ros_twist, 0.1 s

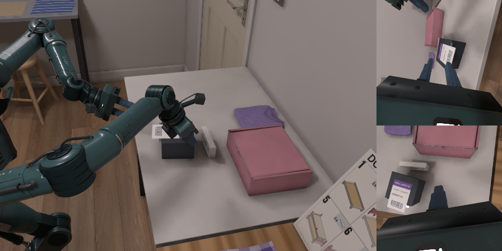R 653 -31 161, 47 14 -87, 31 -95 1, 0. L 505 149 149, 88 -28 -38, -36 11 -93, 31. Base. Camera 445 -795 830, 19 77 -61, 97 -22 3

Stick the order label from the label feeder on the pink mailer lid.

right_twist: {linear: {x: 0.000, y: 0.000, z: 0.000}, angular: {x: 0.00, y: 0.00, z: 0.00}}
right_gripper: {position: 0.000}
left_twist: {linear: {x: 0.000, y: 0.005, z: -0.032}, angular: {x: -0.03, y: -0.18, z: 0.07}}
left_gripper: {position: 0.031}
cmd_vel: {linear: {x: 0.000, y: 0.000}, angular: {z: 0.00}}
